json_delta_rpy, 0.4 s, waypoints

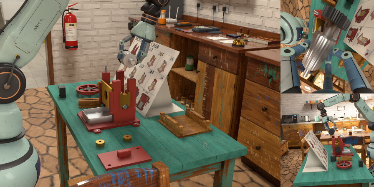R 435 118 242, -33 3 -94, 91 -24 -33, 31, tips 0 -55 146, 6 6 144, -3 6 145. Base. Camera -23 -994 540, 38 86 -34, 92 -39 2

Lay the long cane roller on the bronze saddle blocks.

{"arm": {"position": {"x": -26.0, "y": 33.6, "z": -22.6}, "rotation": {"roll": 5.6, "pitch": 3.1, "yaw": 11.0}, "grip": 0.28, "thumb": {"thumb_x": 0.0, "thumb_y": 47.4, "thumb_z": -13.8}, "index": {"index_x": -36.4, "index_y": -24.0, "index_z": -42.8}, "middle": {"middle_x": 37.7, "middle_y": -25.9, "middle_z": -47.1}}}
